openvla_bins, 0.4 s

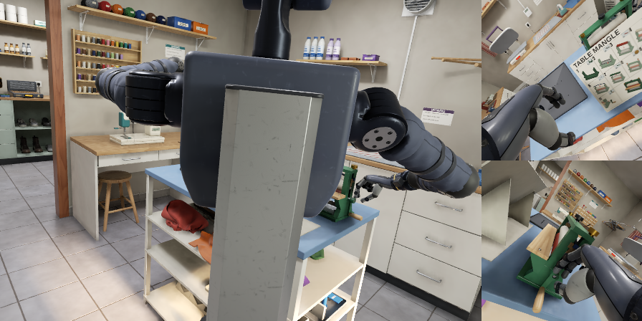R 473 145 1204, -43 77 48, -52 -64 56, 11, tips 13 33 123, 26 59 126, 4 60 126, -10 40 65, -22 40 58. L -180 -166 1241, -10 97 24, -72 10 -69, 56, tips 15 -11 124, 23 -83 125, 7 -83 125, -10 -40 66, -21 -39 60. Base. Camera 499, 10 -97 -24

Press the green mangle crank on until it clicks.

123 128 134 128 128 128 28 129 128 129 126 128 128 129 128 128 128 128 129 129 127 130 127 128 128 128 128 128 150 128 128 128 128 128 128 128 128 128 128 128 128 128 128 128 128 128 128
